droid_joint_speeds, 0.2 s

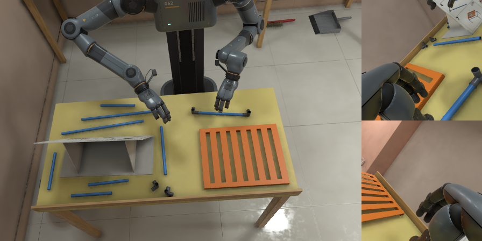R joints 16 77 -47 128 -9 -23 78, 531 -137 954, 42 27 -86, 75 42 50, 35, tips 17 21 124, 26 73 125, 6 72 124, -13 40 67. L joints -13 28 -27 136 12 -62 11, 445 121 863, 16 -11 -98, -87 45 -19, 30, tips 17 -23 124, 26 -70 125, 6 -70 125, -13 -40 66. Torso joints 653. Base. Camera 1200 -51 2051, -51 -1 -86, 8 99 -6

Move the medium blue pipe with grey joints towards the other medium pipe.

[-1.45, -0.07, 1.41, -0.51, -0.62, 1.64, 0.05, 0.64, 0.000, 0.000, 0.000, 0.000, 0.000, 0.000, 0.000, 0.000, 0.000, 0.000, 0.000, 0.000, 0.22, -0.46, -0.43, -0.23, -0.83, -0.62, 0.60, 0.69, 0.000, 0.000, 0.000, 0.000, 0.000, 0.000, 0.000, 0.000, 0.000, 0.000, 0.000, 0.000, 0.000, 0.000, 0.000, 0.00]
